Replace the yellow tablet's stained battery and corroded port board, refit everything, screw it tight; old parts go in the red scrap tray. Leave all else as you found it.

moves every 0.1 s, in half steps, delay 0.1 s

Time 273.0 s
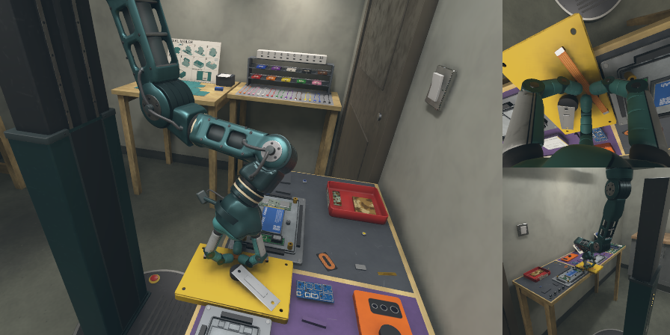C529 R498613354500600500589500546012t500484635i512507636m489506636e458544394

Rt500501500m503498499
hold
hold
R500496500i497498498
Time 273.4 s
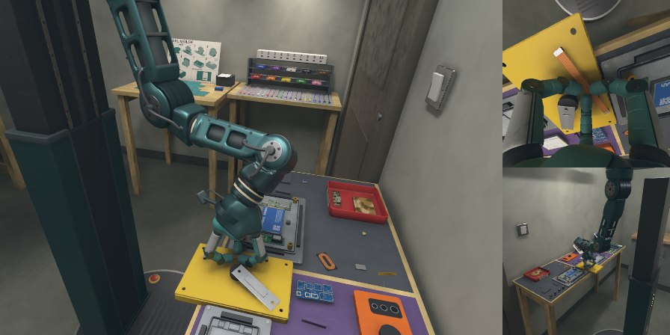C529 R498613354500600500589500546012t500484636i512507636m489506636e458544394

R500492500
R500486500
R500482500
R500486500
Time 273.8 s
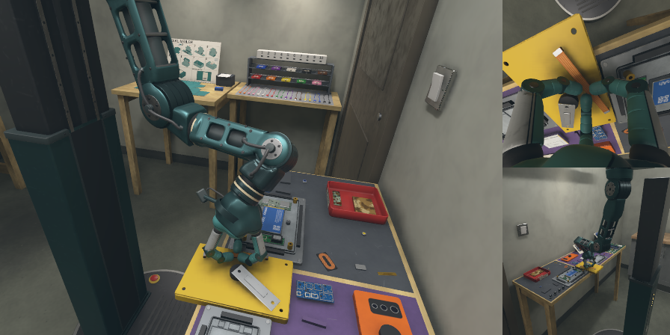C529 R499611354500600500589500546011t500485636i512507636m489506636e458544394

hold
hold
hold
R503492505500496500500
R506486509500490500500
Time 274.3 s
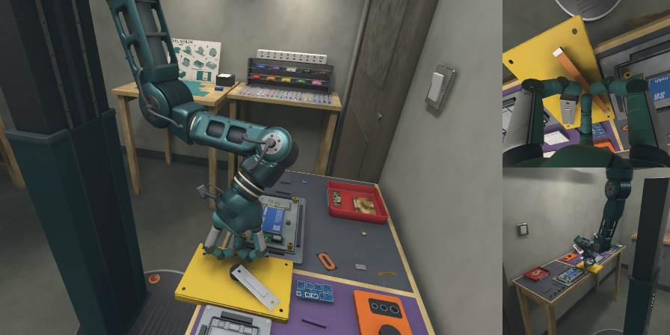C529 R498610354500600500589500546011t500485636i512507636m489506636e457544394

R507490515500484500500
R510496518500480500500
R513500522500476500500
R512500520500476500500
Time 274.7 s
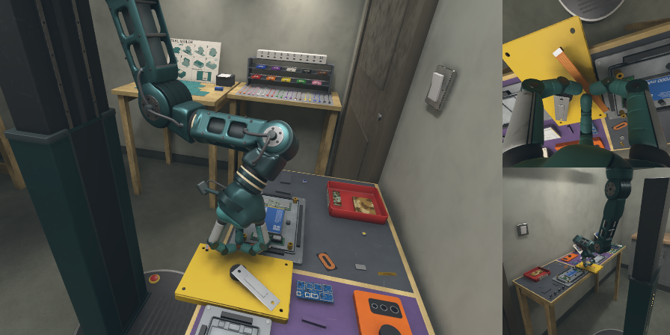C529 R500608357500600500583500556011t500485636i512507636m489506636e456545397

R512500520500476500500
R512500520500476500500
R511500522500476500500
R513500522500476500500
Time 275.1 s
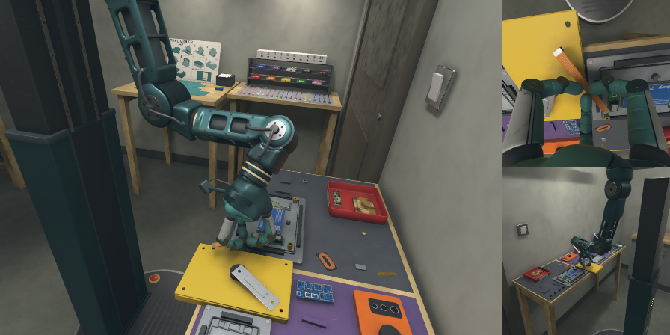C529 R503608361499600500571500570011t500485636i512507636m489506636e455545399

R512500520500476500500
R512500520502476502500
R510500520502476502500
R513500522500476500500
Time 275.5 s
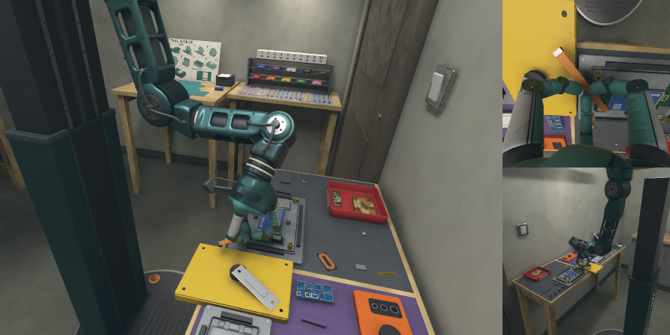C529 R505608366498600501558500581011t500485636i512507636m489506636e454546401

R511500522500476500500
R513500522500476500500
R512500520502476500500
R512500520502476500500
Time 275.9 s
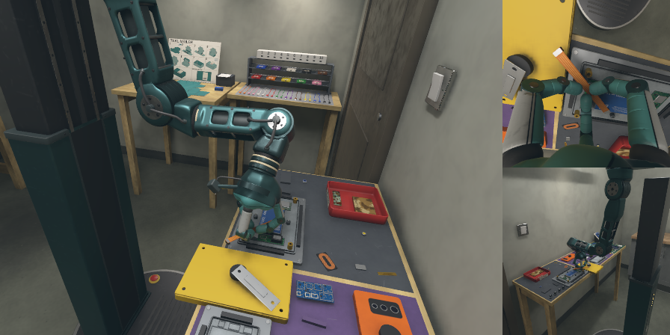C529 R508608370498600500543501590011t500485636i512507636m489506636e453546402

R512500520500476500500
R511500522500476500500
R511500522500478500500
R512500520502478500500
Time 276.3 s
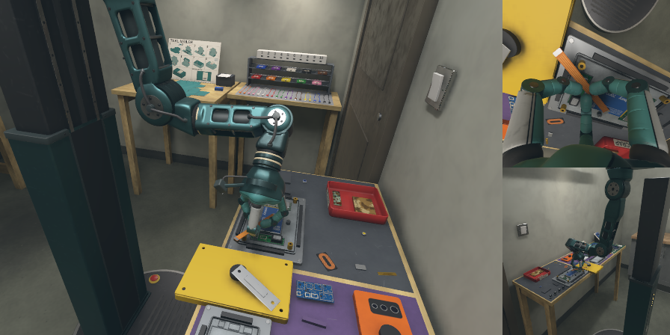C529 R510608374498600500527500596011t500485636i512507636m489506636e452546404

R512500520502476500500
R512500520500476500500
R513500522500476500500
R512498520502476500500
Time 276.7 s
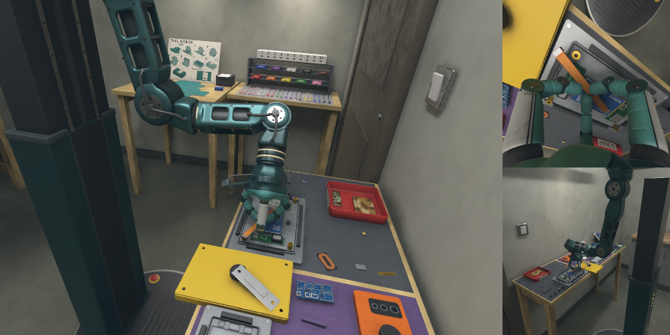C529 R513608379498600500510500599011t500485636i512507636m489506636e451546405

R510498520502476500500
R513500522500476500500
R511502522500476500500
R512500520502476500500
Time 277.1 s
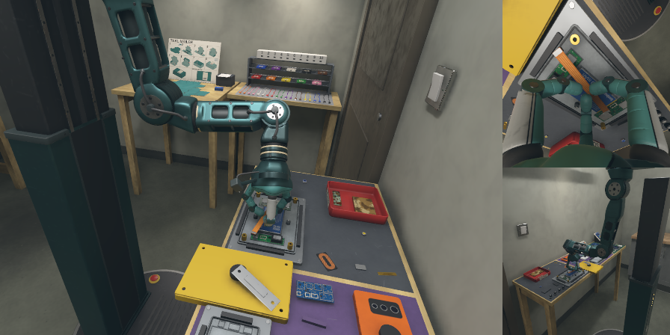C529 R516608384497600500490499600011t500485636i512507636m489506636e450546405

R510500518502478500500
R510502516500480500500
R507510513500486500500
R504516507502492500500
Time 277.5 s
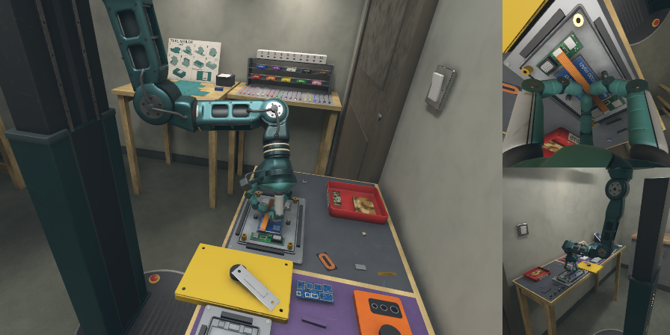C529 R518609387497600500476499597011t500485636i512507636m489506636e450547406

R503514503
R500506500500500500500
hold
hold
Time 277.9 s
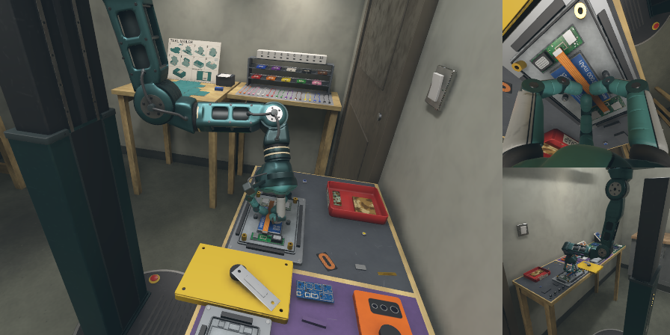C529 R518610387497600501475498597011t500485636i512507636m489506636e450547406

R498506500500500502500
R498510498
R498512498
R500510500
